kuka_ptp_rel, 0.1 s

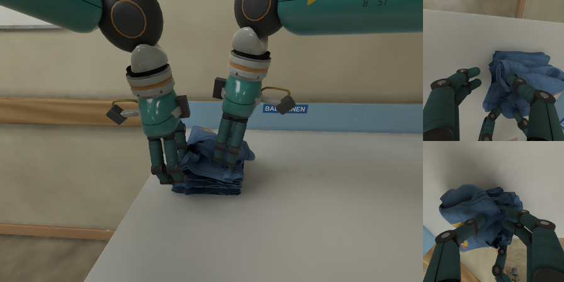R joints 81 35 -67 84 -108 78 79, 540 -33 903, 21 13 -97, -95 25 -17, 33, tips 0 -23 144, 12 29 146, -12 24 146. L joints 95 44 -93 95 -98 58 70, 512 61 886, 23 -14 -96, 97 -7 24, 45, tips 0 31 145, 12 -31 146, -12 -29 147. Torso joints 483. Base. Head 0 24. Camera 201 0 1073, 91 0 -41, 0 -100 0

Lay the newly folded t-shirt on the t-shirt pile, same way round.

R: PTP_REL {A1 1.13, A2 -0.11, A3 0.14, A4 -0.81, A5 1.53, A6 1.56, A7 -2.31}
R: GRIP(43.8)
L: PTP_REL {A1 0.67, A2 0.69, A3 0.50, A4 0.42, A5 1.22, A6 0.91, A7 -0.61}
L: GRIP(44.6)
